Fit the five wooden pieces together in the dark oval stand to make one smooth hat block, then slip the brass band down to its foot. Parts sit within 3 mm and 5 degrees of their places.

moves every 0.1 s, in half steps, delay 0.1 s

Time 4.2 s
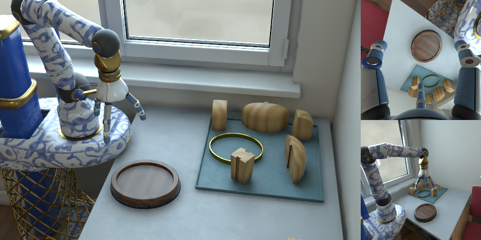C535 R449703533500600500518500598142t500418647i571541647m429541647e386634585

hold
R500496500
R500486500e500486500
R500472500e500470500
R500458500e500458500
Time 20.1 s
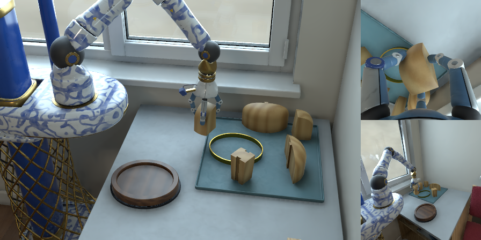C535 R511748602492600496515505599057t500458646i521512645m463523646e464628629

R426500441498540501500e487478480
R429500442497540500500e489478476
R429500442497540500500e492480473
R429500442498540501500e494482469
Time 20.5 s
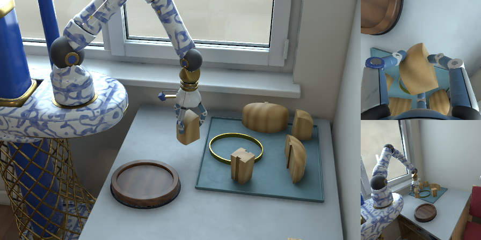C535 R496749590492600498543506590057t500458646i521512645m463523646e461623624

R427500440498540501500t500521494i484491493m523481491e494484467
R426500441498540501500e494486464
R426500441498540501500e496488460
R425500440498540501500e498490456
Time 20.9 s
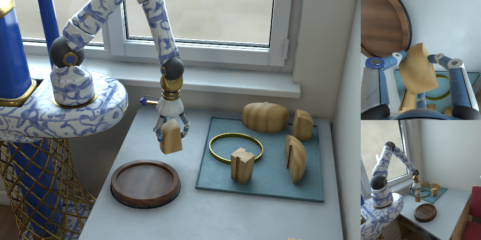C535 R481749578491600500568506573057t500458646i521512645m463523646e460619616

R422502437498540501500e499492450
R418502435498540501500e498494443
R417504433497538500500e499496437
R421508435497534500500e502502435
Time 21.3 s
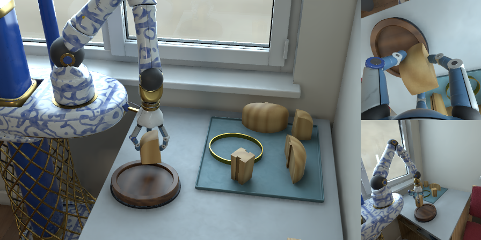C535 R462750563492600502588507548057t500458646i521512645m463523646e460618603

R430512443498530501500
R449514461500520503500i485490493m523480491
R470514478498510501500
R487508490
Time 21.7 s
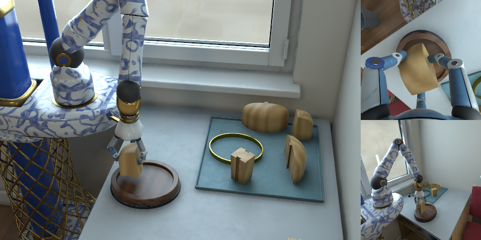C535 R451753554492600502594507534057t500458646i521512645m463523646e460619592

R498502497
hold
hold
hold
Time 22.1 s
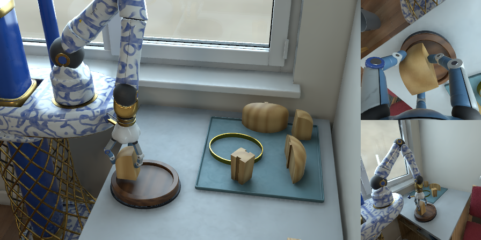C535 R451753553491600502594507533057t500458646i521512645m463523646e461619591

R500508500500498500500
R500518500503498500500
R499522498503498500500i486491494
R499522498
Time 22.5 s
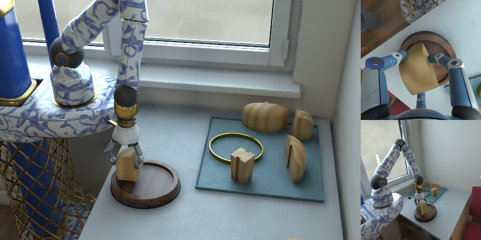C535 R451756553491600503594507534057t500458646i521512645m463523646e462622588

R497518500
R500514500
hold
hold
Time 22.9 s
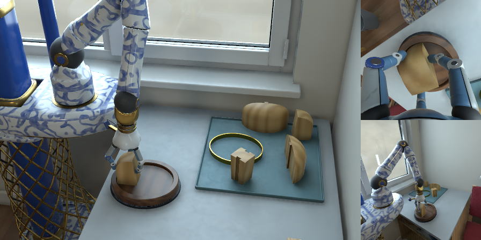C535 R450759553491600503593507535057t500458646i521512645m463523646e463623586

Rt500516496i489493495m518486494
Rt500506499i496498499m506495499
R500500500t500499500i501500500m499500500
Rt500499500i501501500m499501500
Rt500499500i502501500m499501500
Rt500498500i502501500m498501500
Rt500495500i507504500m495502500
Rt500488500i516509500m489505500
R500500500t500491500i520511501m492503500
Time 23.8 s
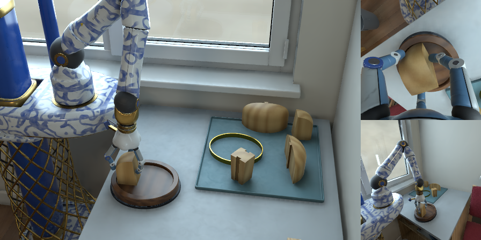C535 R450759553491600503593507535068t500453646i526515646m459525646e463623586

Rt500496500m496501500
R500498500t500503500i508505500m502498500
R500488500t500505500m504497500
R502474503
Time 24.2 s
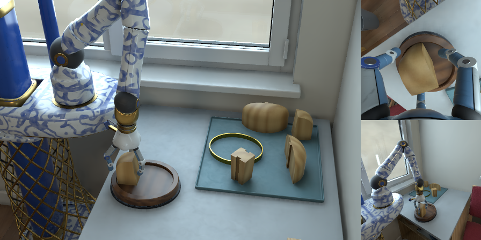C535 R450759553491600503593507535088t500447646i543525647m453527646e463623586

R511454507
R523438513501504502500e482472568
R543434519504512502500e485478578
R562440527506520501500e490488574
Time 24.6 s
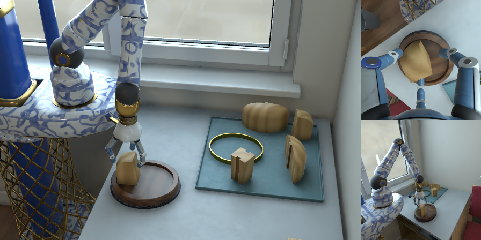C535 R454748555491600504594507533084t500450646i543525646m456525646e459617599

R578454535507524502500
R591468541508526501500
R597480543510530500500
R602488545510532500500e523524533
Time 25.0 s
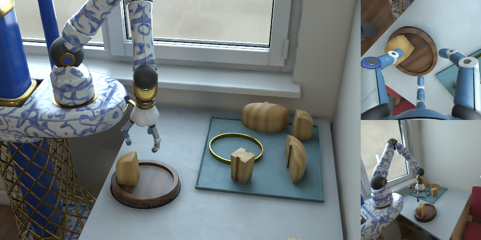C535 R471740563492599510599507516084t500450646i543525646m456525646e460618610

R603494546509532498500e526528530
R604498548510532497500e525530526
R603498546510534497500e525528519
R603498546509536495500e522528515
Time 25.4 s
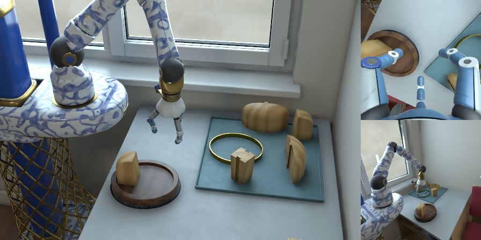C535 R492738573495598517600506493084t500450646i543525646m456525646e465624616

R606498547511536494500e521526514
R604498548511536494500e521528511
R603498546509536493500e520528512
R604498548509536493500
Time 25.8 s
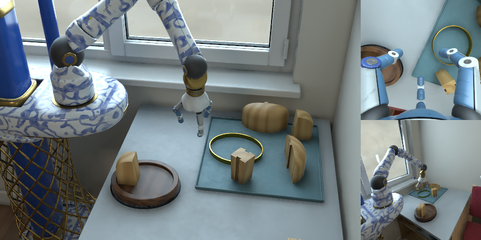C535 R513738583502597524594505468084t500450646i543525646m456525646e470630619

R604498548508536491500
R603498546508536491500
R602498549508536491500
R604498548508536491500e518536516
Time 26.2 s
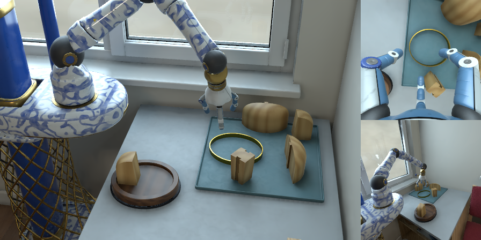C535 R535737593513596526583504445084t500450646i543525646m456525646e474637621

R604498548507536489500e519540518
R602498549507534489500e518540514
R602498549504534489500e517540512
R604500548504534489500e519548511
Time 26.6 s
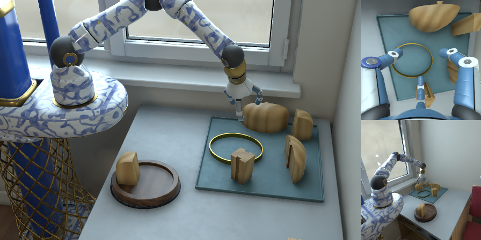C535 R559737604526593525565502424084t500450646i543525646m456525646e478646624

R604502548504532489500e522556508
R601504548504530489500e524562501
R593506544503526490500e523566494
R581510538503520490500
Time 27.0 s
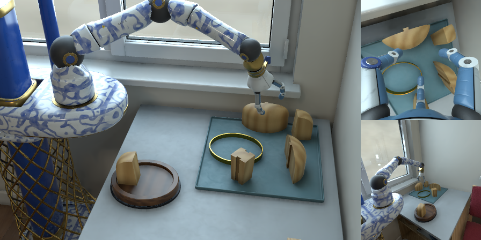C535 R578737613535591521549501413084t500450646i543525646m456525646e483659625

R557514527502514493500
R534514514
R515510506
hold
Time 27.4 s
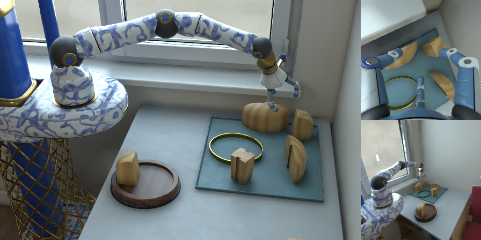C535 R588740617539590518542500409084t500450646i543525646m456525646e485667621

hold
hold
hold
B505500500
